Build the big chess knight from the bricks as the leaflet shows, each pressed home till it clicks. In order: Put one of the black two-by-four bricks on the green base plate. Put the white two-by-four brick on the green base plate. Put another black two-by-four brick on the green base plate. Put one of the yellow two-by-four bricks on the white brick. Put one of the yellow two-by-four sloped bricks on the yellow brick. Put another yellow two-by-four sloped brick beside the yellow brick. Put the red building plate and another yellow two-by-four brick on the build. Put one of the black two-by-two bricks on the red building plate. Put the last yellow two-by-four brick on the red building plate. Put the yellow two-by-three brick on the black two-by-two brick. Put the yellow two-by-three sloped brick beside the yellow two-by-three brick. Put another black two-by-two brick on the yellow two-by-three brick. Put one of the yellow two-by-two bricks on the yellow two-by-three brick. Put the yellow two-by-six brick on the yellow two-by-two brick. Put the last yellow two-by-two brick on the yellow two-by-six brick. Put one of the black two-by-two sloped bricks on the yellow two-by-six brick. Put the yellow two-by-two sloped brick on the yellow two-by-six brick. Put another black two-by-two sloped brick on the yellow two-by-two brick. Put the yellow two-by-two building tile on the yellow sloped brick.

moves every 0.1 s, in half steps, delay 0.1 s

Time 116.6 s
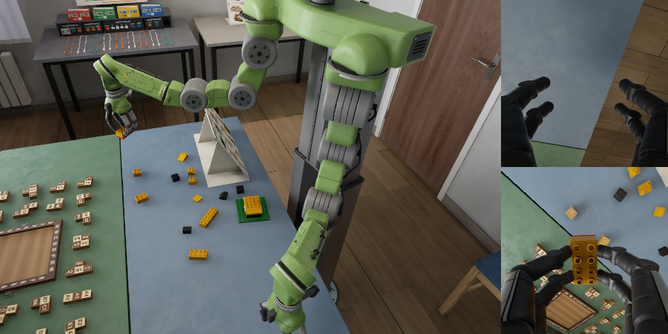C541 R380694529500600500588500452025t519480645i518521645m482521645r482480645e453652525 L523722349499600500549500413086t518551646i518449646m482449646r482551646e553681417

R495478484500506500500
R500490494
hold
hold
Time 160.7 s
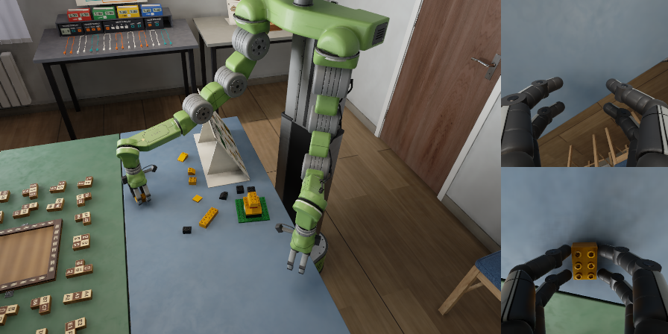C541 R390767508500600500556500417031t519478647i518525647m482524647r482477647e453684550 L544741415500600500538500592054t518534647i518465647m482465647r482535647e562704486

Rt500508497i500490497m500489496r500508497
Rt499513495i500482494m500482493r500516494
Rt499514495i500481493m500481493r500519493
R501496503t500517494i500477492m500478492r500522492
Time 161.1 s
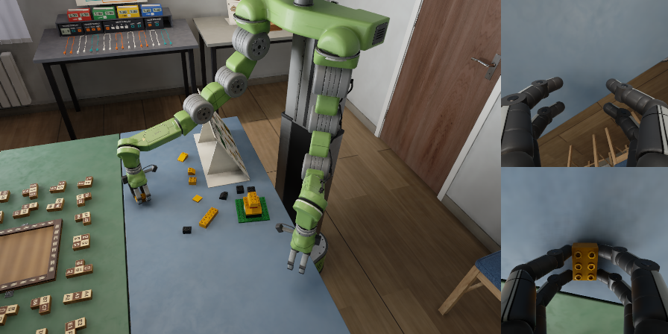C541 R391766508500600500556500417027t519480646i518522646m482521646r482478646e453684550 L544741415500600500538500592054t518534647i518465647m482465647r482535647e562704486

R501488503t500524489i500468485m500468485r500531485
R504476501t500524489i500466484m500467484r500532485
R509454497500498500500t500524489m500467484r500532484
R517434493500496500500
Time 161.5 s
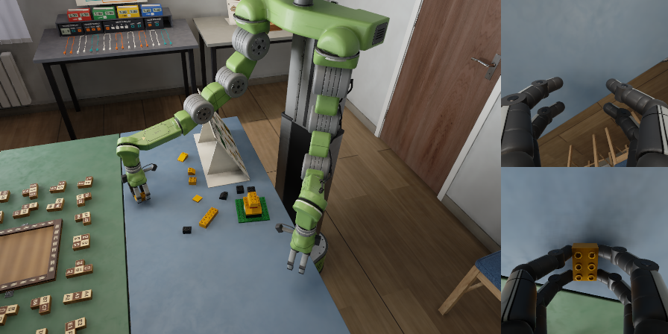C541 R391763508500600500556500417025t519481646i518522646m482521646r482480645e454684551 L544741415500600500538500592054t518534647i518465647m482465647r482535647e562704486

R532414481500490500500
R550404470501486498500
R570408460501480498500
R585420455501476498500
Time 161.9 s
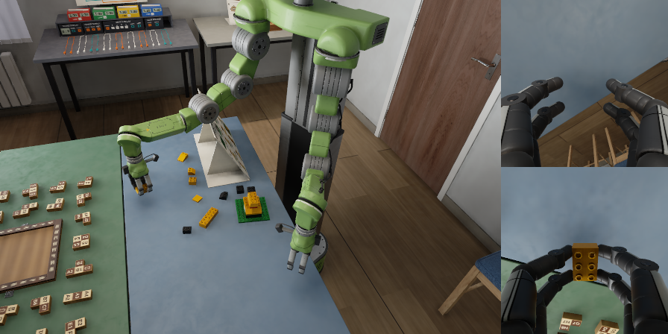C541 R398746503500600499563500422025t519481646i518522646m482521646r482480645e461683551 L544741415500600500538500592054t518534647i518465647m482465647r482535647e562704486

R598436453501472498500
R604448453503470499500
R611460457503468499500
R616468463501468498500
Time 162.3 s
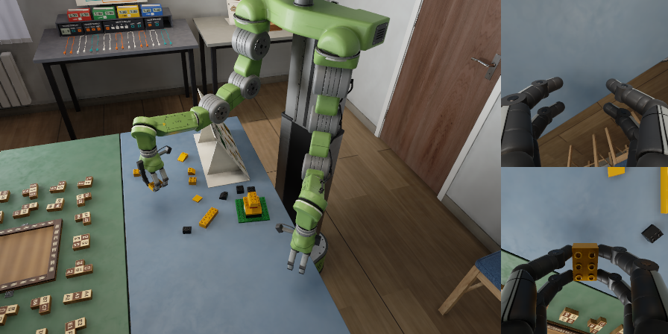C541 R418733493499600500577500436025t519481646i518522646m482521646r482480645e473683549 L544741415500600500538500592054t518534647i518465647m482465647r482535647e562704486

R620476470501466498500
R624484476501466496500e554496508
R624490483501466496500e554496514 Le500498500
R626494489501466498500
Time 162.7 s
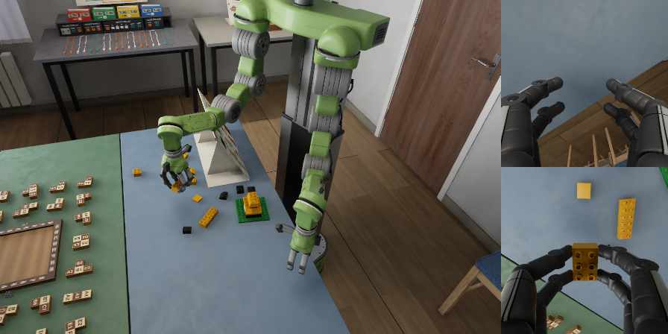C541 R443729487500600500590500456025t519481646i518522646m482521646r482480645e484683552 L544741415500600500538500592054t518534647i518465647m482465647r482535647e562704486

R625500498501464498500
R625504506501466498500
R624510514501466498500
R624514520501466498500
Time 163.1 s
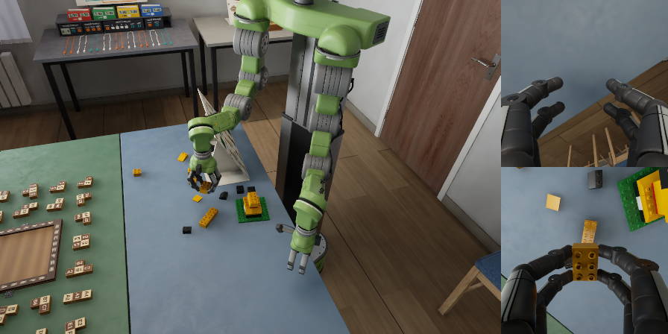C541 R468729486499600500598501479025t519481646i518522646m482521646r482480645e495685558 L544741415500600500538500592054t518534647i518465647m482465647r482535647e562704486

R624518527501466498500
R620522532501468498500i500466483r500532485
R610528537501470498500
R597530537501474498500
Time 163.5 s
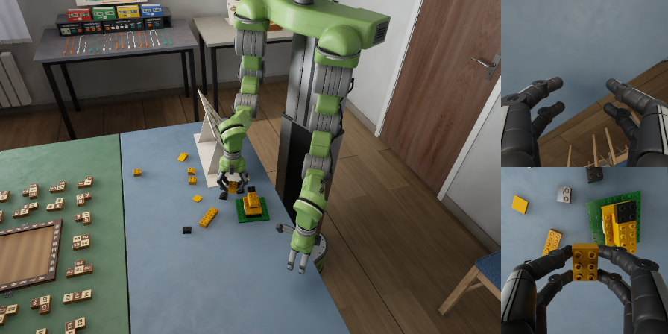C541 R493733491499600500600501502025t519481646i518522646m482521646r482480645e502689567 L544741415500600500538500592054t518534647i518465647m482465647r482535647e562704486

R572532530499482497500
R548530520499488497500
R521518511501494498500
R507506504
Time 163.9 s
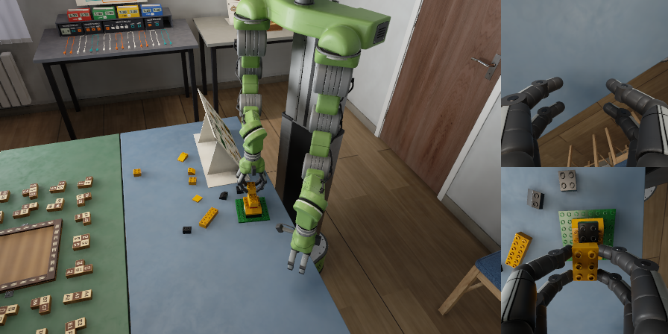C541 R507739496500600499599501514025t519481646i518522646m482521646r482480645e504692572 L544741415500600500538500592054t518534647i518465647m482465647r482535647e562704486

hold
hold
R499502516501496498500
R494506530
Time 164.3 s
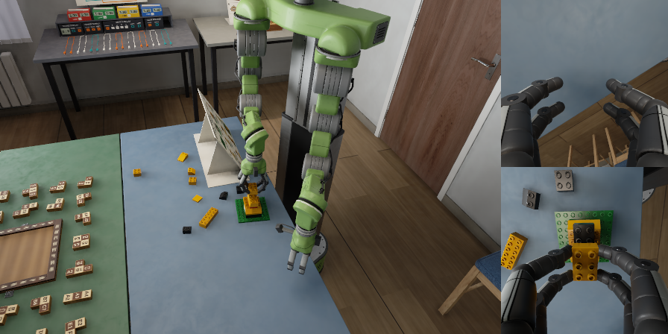C541 R507739496500600500599500515025t519481646i518522646m482521646r482480645e504692573 L544741415500600500538500592054t518534647i518465647m482465647r482535647e562704486

R494514530500496500500
R495516521
R498516512
R501510504
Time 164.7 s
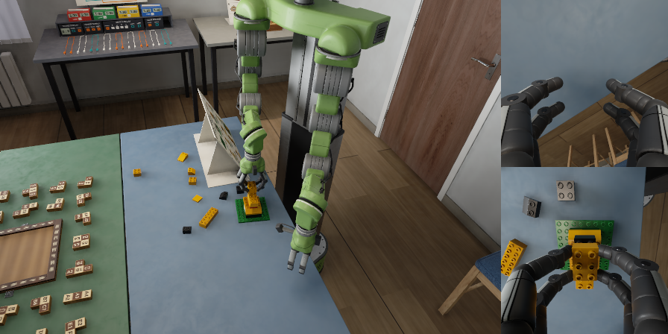C541 R506742501500600500598499517025t519481646i518522646m482521646r482480645e504694577 L544741415500600500538500592054t518534647i518465647m482465647r482535647e562704486

R501508503
R501506503
hold
hold
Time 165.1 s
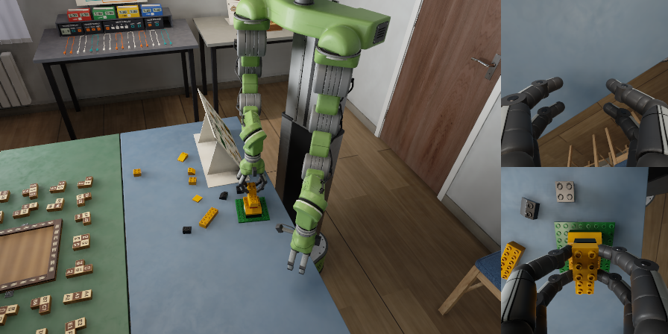C541 R506744501500600500599500517025t519481646i518522646m482521646r482480645e504694577 L544741415500600500538500592054t518534647i518465647m482465647r482535647e562704486

R501510504
R501518504
R501526504
R500530506500500500500
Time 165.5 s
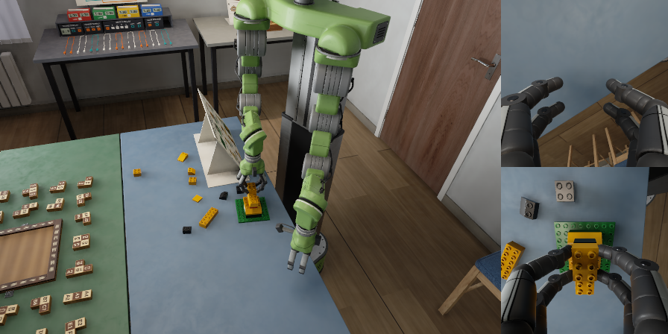C541 R506745501500600500599500517025t519481646i518522646m482521645r482480645e504695577 L544741415500600500538500593054t518534647i518465647m482465647r482535647e562704486

R500528506
hold
hold
R501512504t500518493i500474490m500474490r500525490
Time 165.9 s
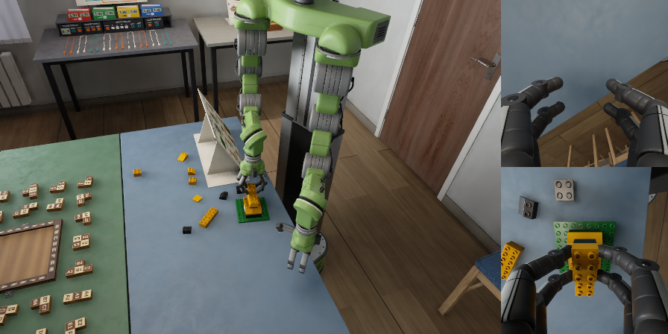C541 R506745501500600499599500517025t519481645i518521645m482521645r482480645e504695577 L544741416500600500538500592054t518534647i518465647m482465647r482535647e562704486

R499500504t500506498i500491498m500491498r500509498
R499500502t500499500i500500501m500500501r500500501e499492502 Le500502500
Rt500499500i500501500m500501500r500499500
R501500504t500498500m500501500r500498500
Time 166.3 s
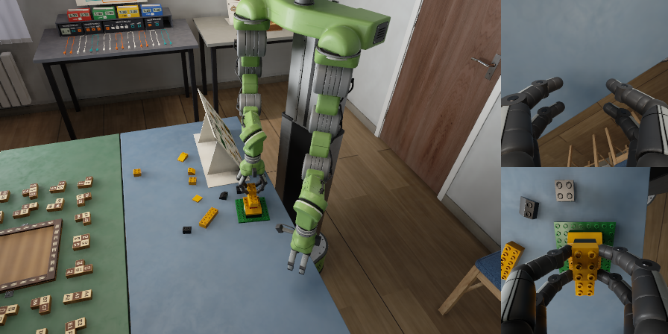C541 R506745501500600500599500517029t519479646i518524646m482523646r482478646e504694577 L544742415500600500538500592054t518534647i518465647m482465647r482535647e562704486

Rt500498500i500501499m500501499r500498499
Rt500494500i500505500m500505500r500495500
Rt500487500i500513500m500512500r500488500
Rt500489501i500511501m500511501r500490501
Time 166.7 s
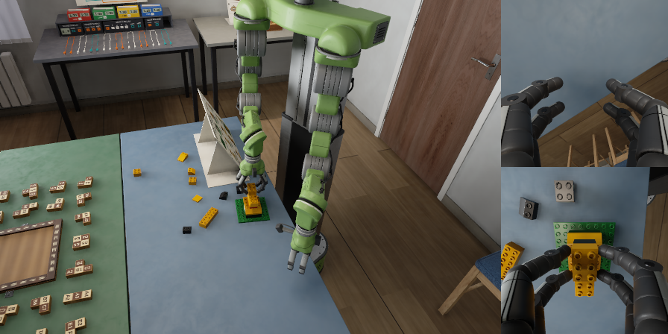C541 R506745501500600500599500517040t519472646i518528646m482527646r482473646e504694578 L544741415500600500538500592054t518534647i518465647m482465647r482535647e562704486

Ri500507501
R501496503 L501494503
R501484503e500486500 L499484502e499486497
R499468502r500499500e500468500 L499468504e500468500
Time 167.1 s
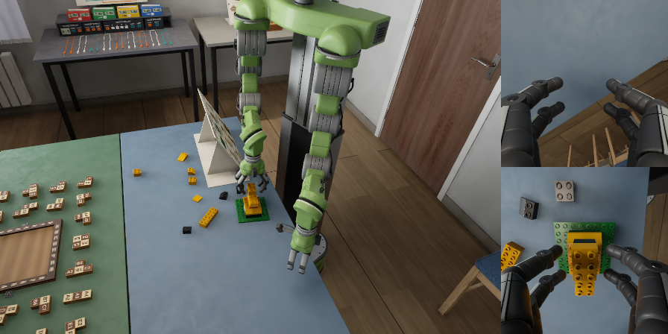C541 R506743501500600500599500517054t519465647i518535647m482534647r482466647e504693578 L544740415500600500538500593054t518534647i518465647m482465647r482535647e562703486

R499454502e500452500 L501452504e500452500
R501444503e500446500 L501442503e500444500
R501440504e500446500 L501440503e499444497
R499442502e500448500 L501442504e499448497
